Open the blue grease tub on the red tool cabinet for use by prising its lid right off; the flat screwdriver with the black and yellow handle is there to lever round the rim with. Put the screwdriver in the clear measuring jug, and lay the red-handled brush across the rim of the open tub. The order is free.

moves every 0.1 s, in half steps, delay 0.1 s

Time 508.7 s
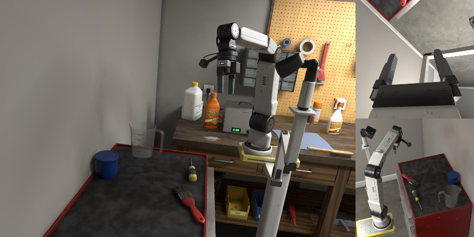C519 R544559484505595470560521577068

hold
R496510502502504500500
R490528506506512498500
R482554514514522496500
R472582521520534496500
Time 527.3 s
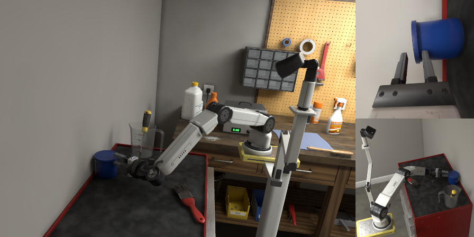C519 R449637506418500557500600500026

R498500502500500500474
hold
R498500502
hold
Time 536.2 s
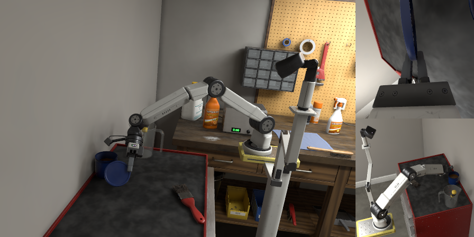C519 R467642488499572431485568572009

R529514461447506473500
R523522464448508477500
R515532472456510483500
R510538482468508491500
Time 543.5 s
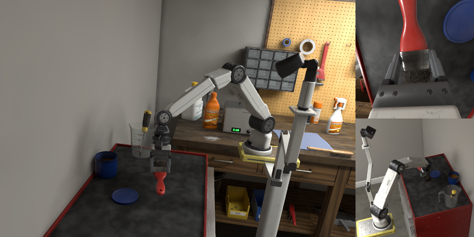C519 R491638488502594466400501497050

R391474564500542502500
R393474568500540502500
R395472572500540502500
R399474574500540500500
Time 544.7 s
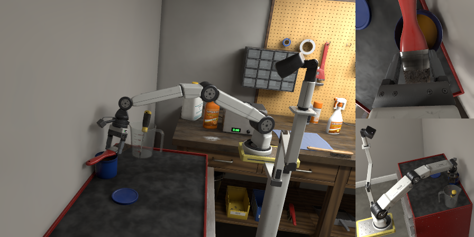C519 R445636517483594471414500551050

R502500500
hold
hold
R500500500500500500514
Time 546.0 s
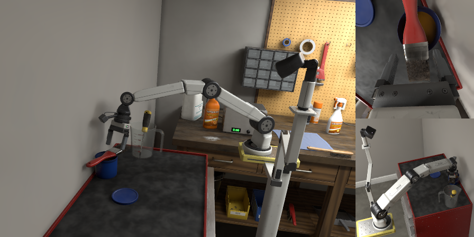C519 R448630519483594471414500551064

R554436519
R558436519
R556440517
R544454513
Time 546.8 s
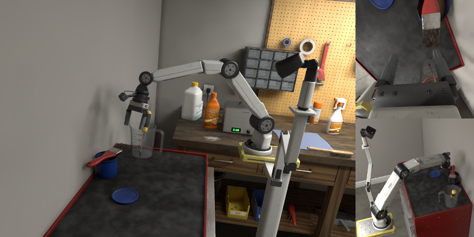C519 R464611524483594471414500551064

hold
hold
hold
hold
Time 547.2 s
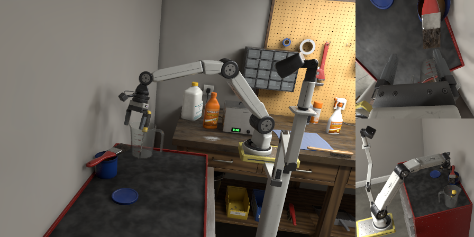C519 R464611524483594471414500551064

hold
hold
hold
hold
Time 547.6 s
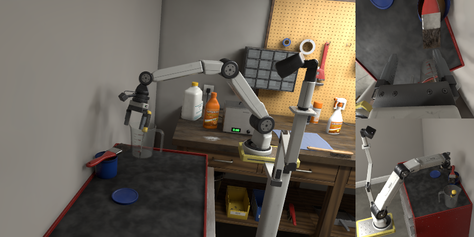C519 R464611524483594471414500551064

done
